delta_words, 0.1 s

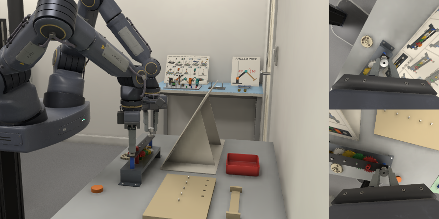R -99 362 1143, 0 100 0, 9 0 -100, 22. L -48 356 1360, 0 100 0, 95 0 30, 23. Base. Camera 1257, 0 21 98, 100 -1 0

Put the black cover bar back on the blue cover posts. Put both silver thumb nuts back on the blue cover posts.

R right 0 close 8 L down 4 tipaway 0 close 8 B500500500
